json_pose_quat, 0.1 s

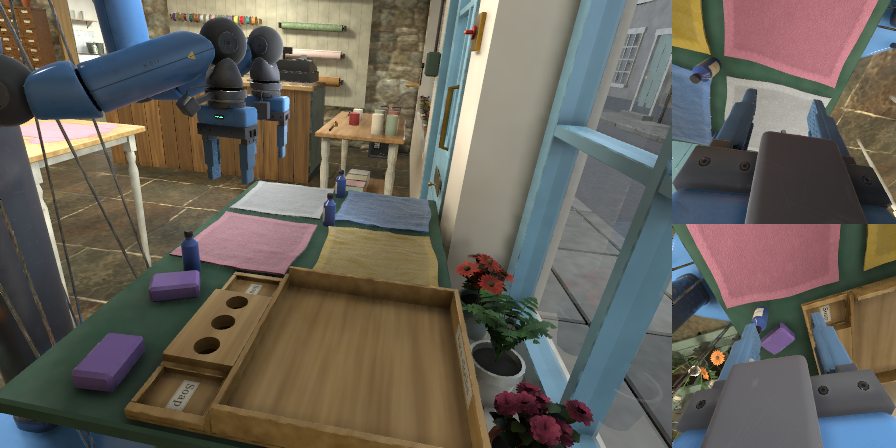R 411 16 969, 1 0 -100, 99 -13 1, 59. L 415 216 969, 0 0 -100, -100 -3 0, 59. Base. Camera 705 -648 1189, -12 91 -40, 99 16 6
{"right": {"position": [0.411, 0.016, 0.969], "rotation": [0.003, 0.753, 0.658, 0.000], "gripper": 0.059}, "left": {"position": [0.415, 0.216, 0.969], "rotation": [0.000, -0.717, 0.697, -0.002], "gripper": 0.059}, "base": [0.000, 0.000, 0.000]}

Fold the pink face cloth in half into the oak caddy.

{"right": {"position": [0.404, 0.023, 0.968], "rotation": [0.003, 0.729, 0.684, 0.000], "gripper": 0.056}, "left": {"position": [0.412, 0.215, 0.968], "rotation": [0.000, -0.692, 0.721, -0.002], "gripper": 0.056}}
